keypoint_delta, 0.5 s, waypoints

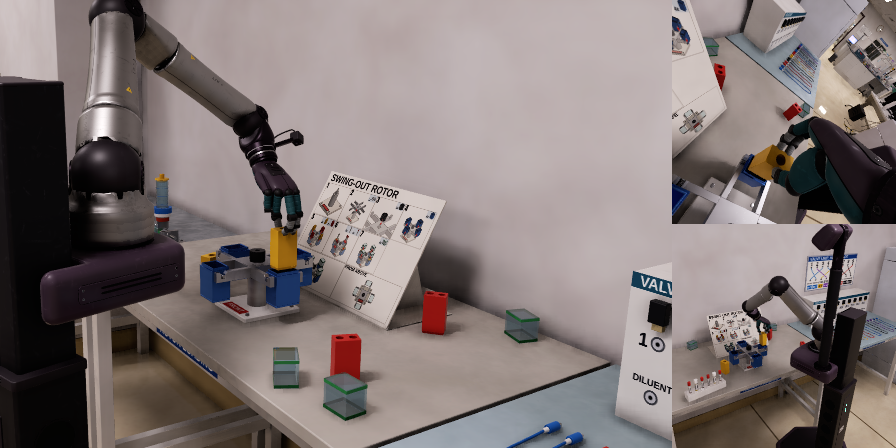R -96 378 1557, 1 100 0, 58 0 -81, 25, tips 15 28 124, 24 68 125, 6 68 125, -10 43 56, -22 42 51. Base. Camera 589, 1 23 97, 100 -3 0

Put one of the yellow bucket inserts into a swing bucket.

R501523497509500491492501514t503532487i498482494m500483493r500500500l501499501 B500500500
